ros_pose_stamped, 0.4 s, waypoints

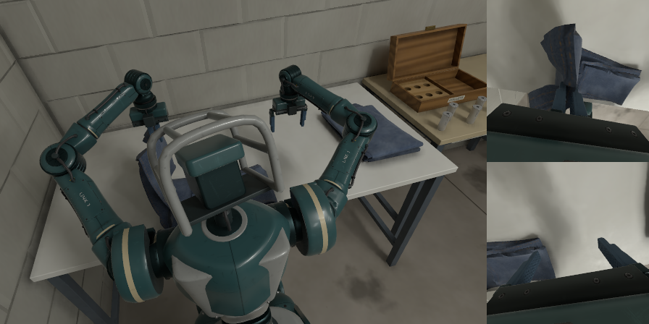R 522 -330 985, 1 1 -100, 0 -100 -1, 110. L 483 150 1073, -1 0 -100, -3 -100 0, 9. Base. Camera -371 18 1673, 73 -13 -67, -24 -97 -7
right_pose: {position: {x: 0.5219, y: -0.3295, z: 0.9845}, orientation: {x: -1.000, y: 0.000, z: -0.004, w: 0.006}}
right_gripper: {position: 0.1099}
left_pose: {position: {x: 0.4830, y: 0.1499, z: 1.0725}, orientation: {x: 1.000, y: -0.014, z: -0.004, w: 0.002}}
left_gripper: {position: 0.0089}
base: {forward: 0.0000, left: 0.0000, turn_left: 0.000}

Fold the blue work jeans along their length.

right_pose: {position: {x: 0.5220, y: -0.3298, z: 0.9842}, orientation: {x: -1.000, y: 0.000, z: -0.004, w: 0.007}}
left_pose: {position: {x: 0.4829, y: 0.1493, z: 1.0734}, orientation: {x: 1.000, y: -0.014, z: -0.004, w: 0.001}}
left_gripper: {position: 0.0061}
base: {forward: 0.0000, left: -0.0539, turn_left: -0.001}
